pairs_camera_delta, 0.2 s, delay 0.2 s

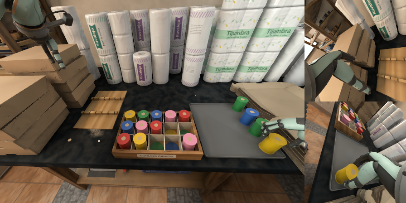R 433 129 394, 5 76 65, -76 -39 51, 55, tips 13 5 105, 17 73 105, 4 74 105. L -336 -139 411, 5 76 65, 72 43 -55, 81, tips 12 10 103, 18 -89 104, 3 -90 105. Base. Head 14 29. Camera 449, -5 -76 -65

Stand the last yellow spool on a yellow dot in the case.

R: position x=+1 y=+5 z=+4 rotation rx=+0.0 ry=+0.1 rz=+0.0 grip=-5 thumb thumb_x=+0 thumb_y=+3 thumb_z=+0 index index_x=+0 index_y=-2 index_z=+0 middle middle_x=+0 middle_y=-4 middle_z=+0 | L: position x=+0 y=+0 z=+0 thumb thumb_x=+0 thumb_y=+0 thumb_z=+0 index index_x=+0 index_y=+0 index_z=+0 middle middle_x=+0 middle_y=+0 middle_z=+0 | base forward=+0 left=+0 turn_left=+0.0
